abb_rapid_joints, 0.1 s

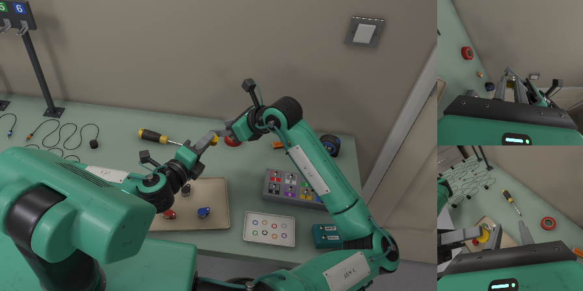R joints 56 46 -36 114 -95 75 -5, 596 -156 210, 35 67 -66, 87 -49 -4, 37. L joints 64 13 -80 123 -16 -81 149, 540 -121 215, 90 -43 -3, -8 -23 97, 17. Torso joints 536. Camera -154 -211 961, 67 6 -74, 13 -99 4
T_ROB_R: MoveAbsJ [56.0,46.1,-36.3,113.8,-95.3,75.2,-5.1], vmax, fine, tool0;
T_ROB_R: g_MoveTo 36.6;
T_ROB_L: MoveAbsJ [63.5,12.6,-80.2,123.2,-16.1,-80.8,149.0], vmax, fine, tool0;
T_ROB_L: g_MoveTo 16.9;
Set_torso [536.4];

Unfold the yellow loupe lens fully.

T_ROB_R: MoveAbsJ [56.6,44.8,-36.2,110.3,-90.5,76.4,-15.6], vmax, fine, tool0;
T_ROB_R: g_MoveTo 37.3;
T_ROB_L: MoveAbsJ [63.6,12.5,-80.2,123.0,-16.0,-80.6,149.0], vmax, fine, tool0;
T_ROB_L: g_MoveTo 0.3;
